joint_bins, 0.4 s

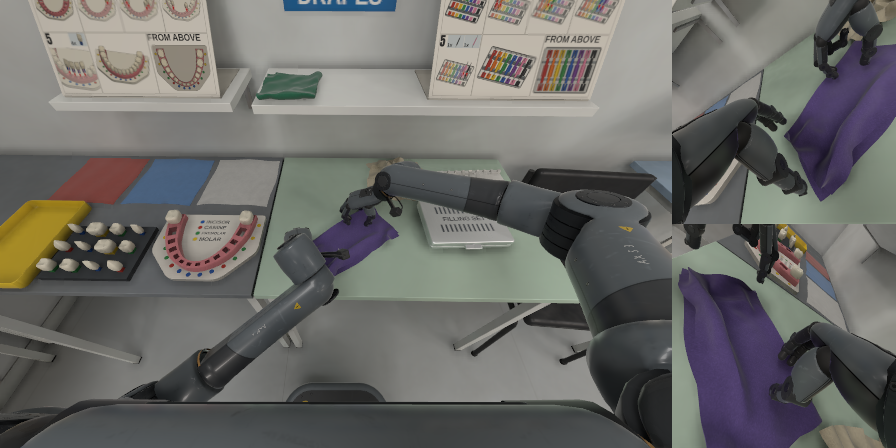R joints 63 44 -79 80 102 -40 -40, 611 -68 812, 0 -1 -100, 25 97 -1, 40, tips 17 19 123, 26 74 124, 6 75 125, -13 40 67. L joints 4 20 -47 117 -19 -88 66, 467 79 841, 4 -1 -100, -96 -27 -4, 91, tips 17 7 123, 28 -100 125, 6 -101 125, -13 -40 67. Torso joints 673. Base. Head 0 52. Camera 126 0 1421, 61 0 -79, 0 -100 0

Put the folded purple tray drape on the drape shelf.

134 156 111 174 84 157 214 109 128 128 128 128 129 127 128 128 128 128 128 128 130 141 138 135 156 149 102 219 128 123 129 128 131 128 128 130 128 128 128 128 128 128 128 128 128 128
